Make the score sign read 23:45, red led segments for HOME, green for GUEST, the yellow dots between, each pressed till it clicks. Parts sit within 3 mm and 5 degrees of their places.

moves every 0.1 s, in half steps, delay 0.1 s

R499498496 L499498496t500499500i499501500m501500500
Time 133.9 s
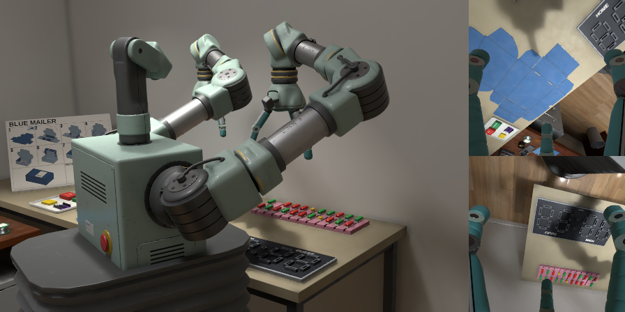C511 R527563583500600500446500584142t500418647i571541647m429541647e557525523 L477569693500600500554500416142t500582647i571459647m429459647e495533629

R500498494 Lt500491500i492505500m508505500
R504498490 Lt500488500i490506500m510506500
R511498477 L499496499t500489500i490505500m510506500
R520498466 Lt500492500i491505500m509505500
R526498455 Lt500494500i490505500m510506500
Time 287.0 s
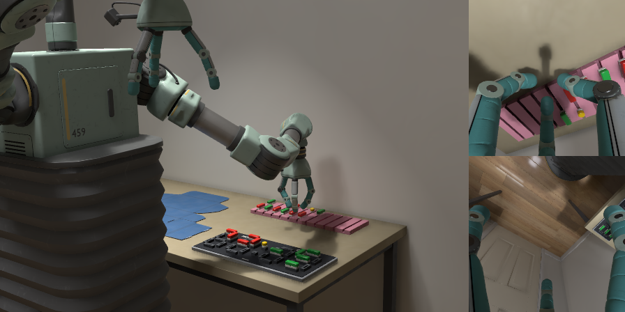C511 R472518508500600500557500582142t500418647i571541647m429541647e426480459 L543628685498600499423499564030t500523646i520489646m480489647e517575621

L562512605
L542514574
L524512541
hold
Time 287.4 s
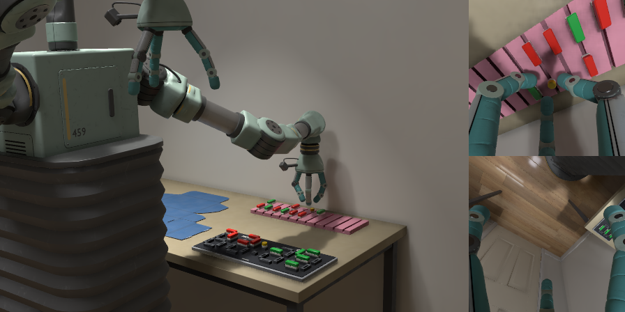C511 R472518508500600500557500582142t500418647i571541647m429541647e425480459 L554630705498600499423499564030t500523646i520489646m480489647e515567647

L503502503
hold
hold
hold
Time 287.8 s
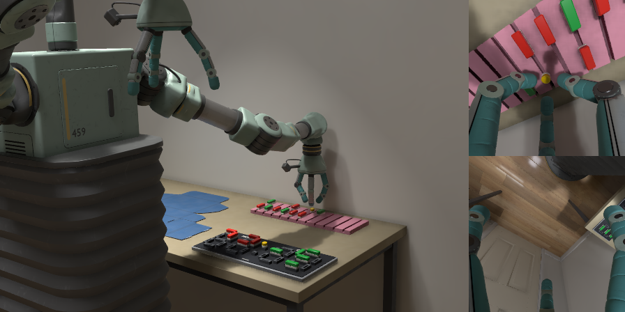C511 R472518508500600500557500582142t500418647i571541647m429541647e425481459 L556631707499600500423500564030t500523646i520489646m480489647e514566651

hold
hold
hold
L494494497
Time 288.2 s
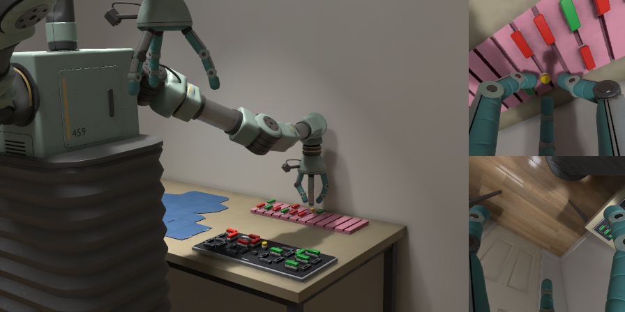C511 R472518508500600500557500582142t500418647i571541647m429541647e425480459 L555631707499600500423500563030t500523646i520489646m480489647e514566651

hold
hold
hold
L500514497
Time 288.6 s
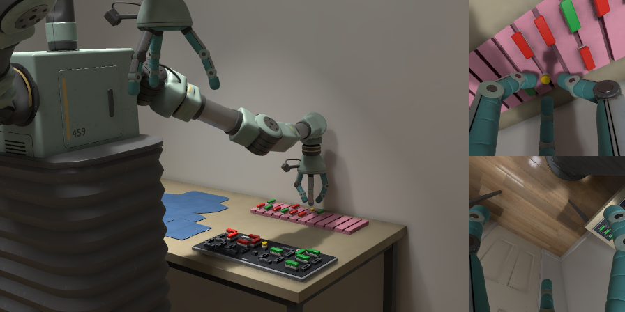C511 R472518508500600500557500582142t500418647i571541647m429541647e425480459 L555631707499600500423500563030t500523646i520489646m480489647e514566650

L501530499
L501538499
L499530499
L497516497
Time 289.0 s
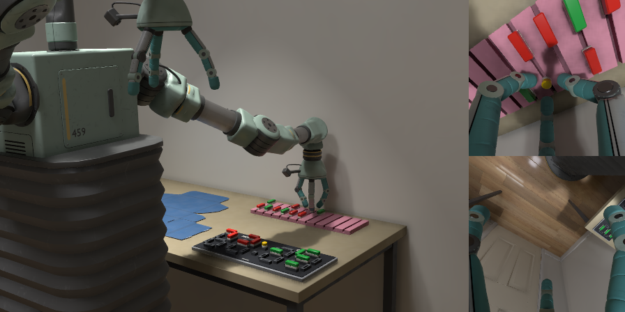C511 R472518508500600500557500582142t500418647i571541647m429541647e425480459 L556636707499600500423499564030t500523646i520489646m480489647e513567652

L497506497
hold
hold
hold
Lt500497500i497502500m504502500
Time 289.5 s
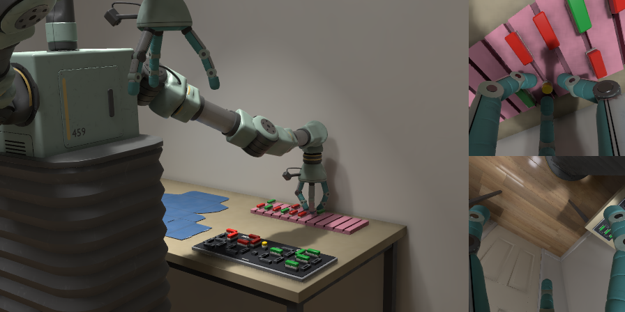C511 R472518508500600500557500582142t500418647i571541647m429541647e425480459 L556638706499600500423500563030t500523646i520489646m480489647e512568653

Lt500496500i496502500m505502500
Lt500496500i496502500m505503500
Lt500496500i496502500m505503500
Lt500496500i496502500m505503500
Lt500496500i496502500m505503499
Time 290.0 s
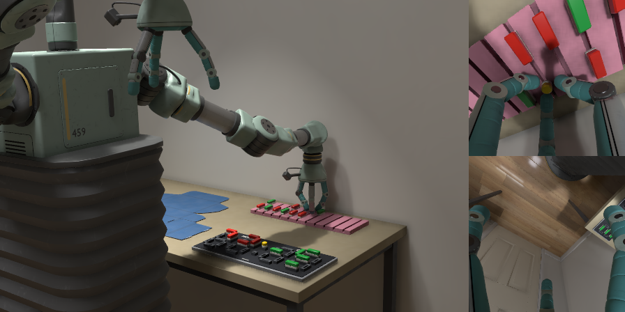C511 R472518508500600500557500582142t500418647i571541647m429541647e425480459 L556638707499600500423500563020t500519646i516491646m485491647e512568653

Lt500496500i496503500m505503499
Lt500496500i496503500m505503500
Lt500496500i500501500m500500501
Lt500493496i490506494m510506494
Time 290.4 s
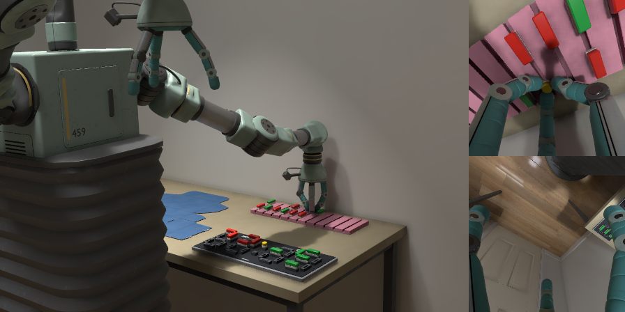C511 R472518508500600500557500582142t500418647i571541647m429541647e425480459 L556637707499600500423500563011t500514647i512493647m489494647e512568653

Lt500479487i472516478m528516477
Lt500467475i460523459m539523457
Lt500465472i459524454m541523452
L497500500m540523454
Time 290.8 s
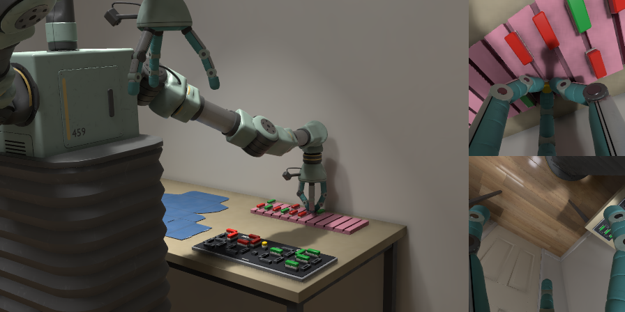C511 R472518508500600500557500582142t500418647i571541647m429541647e425480459 L556638707499600500423500563007t500512645i510494645m491495646e512568653

L497504500t500467473i460523455
Lt500467474
L496496499
L497486497
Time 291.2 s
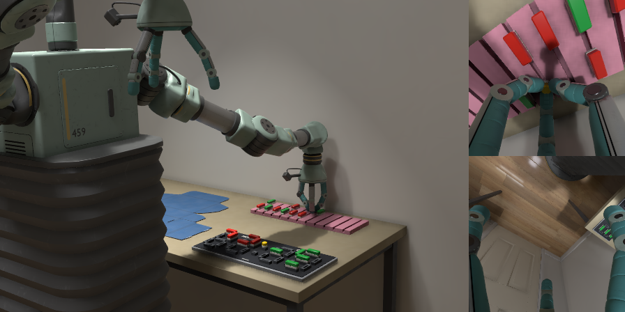C511 R471518508500600500557500582142t500418647i571541647m429541647e425480459 L556638707499600500423500563006t500511644i510494645m492495645e511568654

L497476497
L499460499
L496452499
L496458499
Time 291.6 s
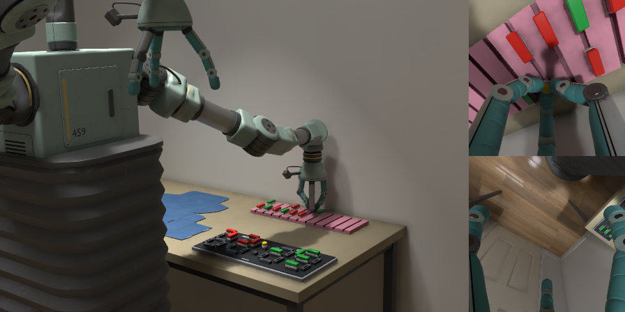C511 R472518508500600500557500582142t500418647i571541647m429541647e426480459 L556636707499600500423500564006t500511644i510493645m491495645e512568652

hold
L497490500500502500500
L497496500
hold
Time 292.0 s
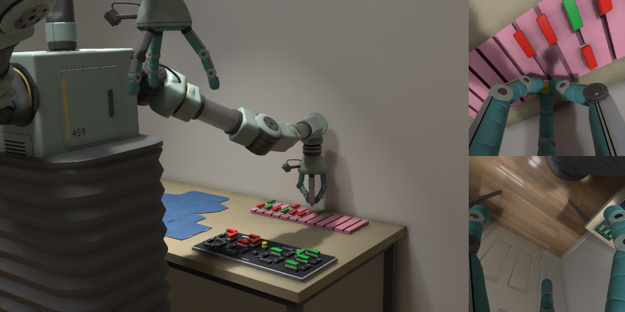C511 R471518508500600500557500582142t500418647i571541647m429541647e425480459 L556631706499600500423500564006t500511644i510493645m491495645e514566650

hold
Le494508506
Le484516513
Le474524520
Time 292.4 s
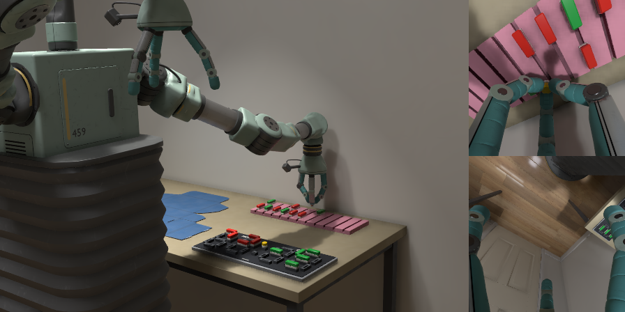C511 R472518508500600500557500582142t500418647i571541647m429541647e425480459 L556631707499600500423500564006t500511644i510493645m491495645e514566651

Le472524525
Le469522528
Le469520531
L497496500e467514532
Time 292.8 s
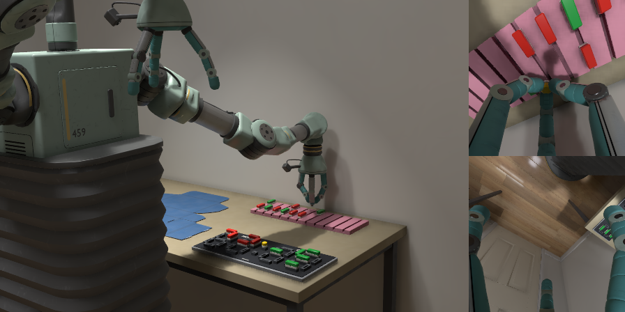C511 R472518508500600500557500582142t500418647i571541647m429541647e425481459 L556631707499600500423499564006t500511644i510493645m491495645e510571654

Le466512537
Le466506539
Le464504541
Le466498542
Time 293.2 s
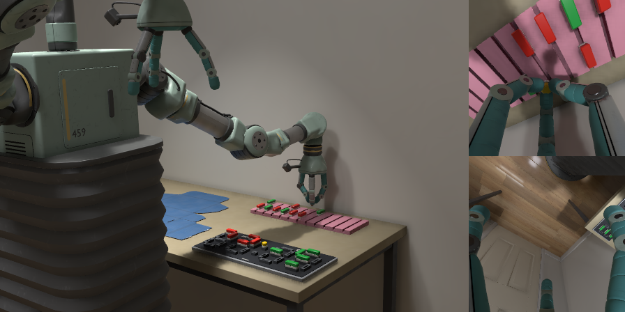C511 R472518508500600500557500582142t500418647i571541647m429541647e425481459 L556631707499600500423499564006t500511644i510493645m491495645e504573659

Lt500468475m540523453e467494544
Le469488545
Le470482546
Le471476548
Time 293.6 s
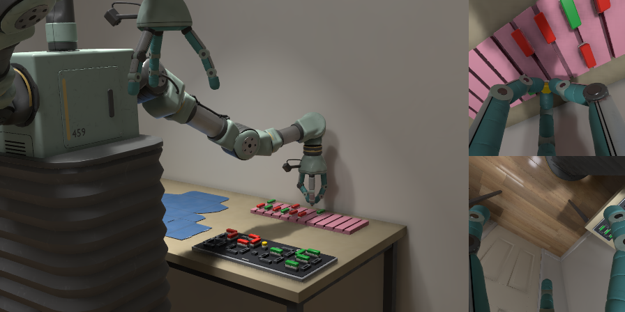C511 R472518508500600500557500582142t500418647i571541647m429541647e425481459 L556631707499600500423499564006t500511644i510493645m492494645e498573666

Le474470548
Le477468542
Le481462541
Le484456541
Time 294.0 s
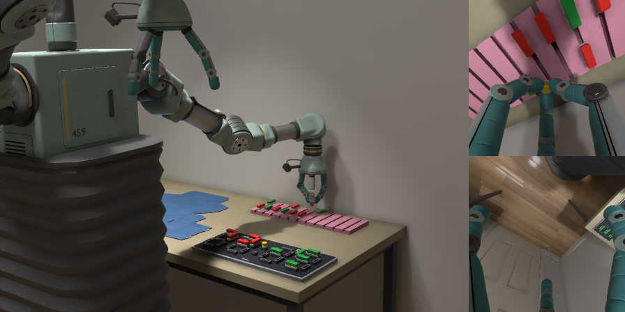C511 R472518508500600500557500582142t500418647i571541647m429541647e425481459 L556631707499600500423499564006t500511644i510493645m492494645e494569674

Le490450538
L493490493e484456535
L485478479e473470535
L473470453
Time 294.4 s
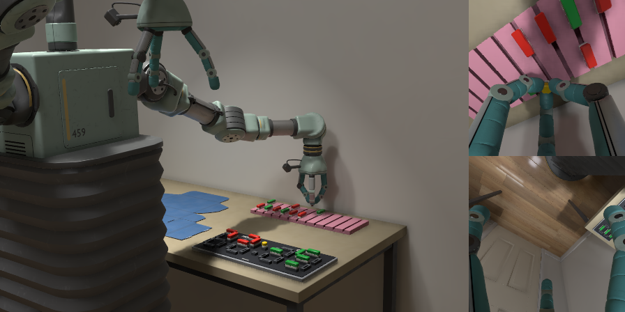C511 R472518508500600500557500582142t500418647i571541647m429541647e425481459 L556631706499600500423499564006t500511644i510493645m492494645e491562681

L455468421
L438476395e422502543
L427484375
L420492365
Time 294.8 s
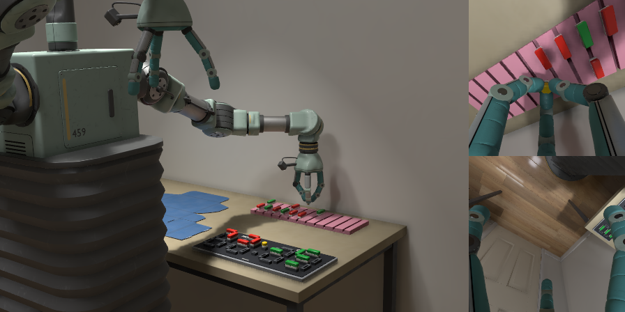C511 R472518508500600500557500582142t500418647i571541647m429541647e425481459 L551627696499600500423499564006t500511644i510493645m492494645e481561688

L420496359
L420496359499498499500
L423496359e476504507
L423496359e490502501
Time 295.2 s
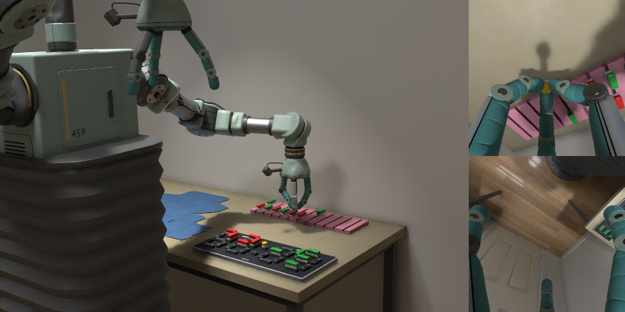C511 R471518508500600500557500582142t500418647i571541647m429541647e425481459 L538626674500600500423499564006t500511644i510493645m492494645e471561693

L423498359e507500496
L422498361e523492494
L422498361e538494488
L423496359t500469476i459523454e555496479
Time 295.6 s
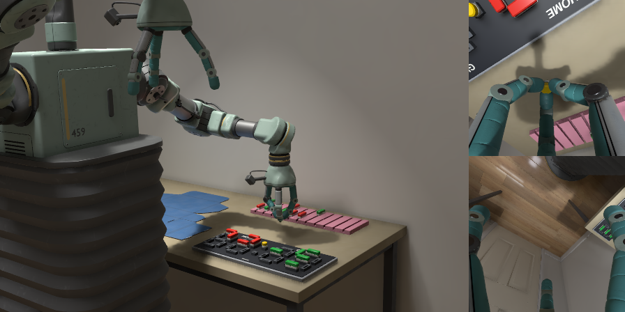C511 R472518508500600500557500582142t500418647i571541647m429541647e426480459 L526626651500600500423500564006t500511644i510493645m492494645e470561693

L425496361e567504468
L429498371e568516458
L439504389e557532452
L454508416e540540455
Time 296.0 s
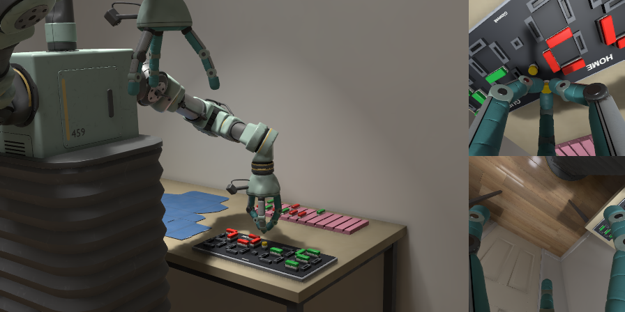C511 R472518508500600500557500582142t500418647i571541647m429541647e426480459 L513627629500600500423500564006t500511644i510493645m491495645e479561689

L472512449e519538468
L485510476e506526480
L493506493e499516490
hold
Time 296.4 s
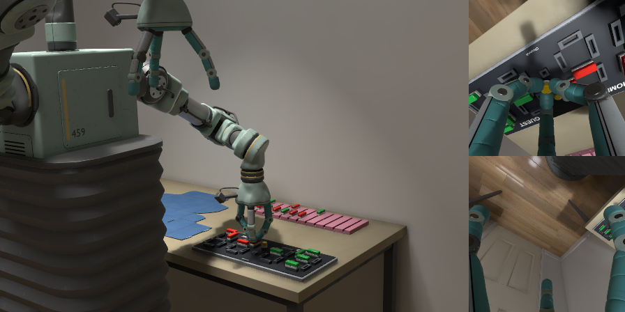C511 R472518508500600500557500582142t500418647i571541647m429541647e426481459 L508629618500600500423500564006t500511644i510493645m491495645e484567684

hold
hold
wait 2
L499506499
L500516497
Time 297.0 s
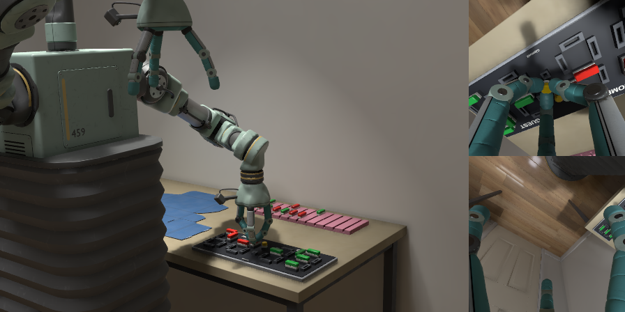C511 R472518508500600500557500582142t500418647i571541647m429541647e426480459 L507629617500600500423500564006t500511644i510493645m491495645e483567683

L500522497
L501522499
L500518500t500469477m541523452
L500516500
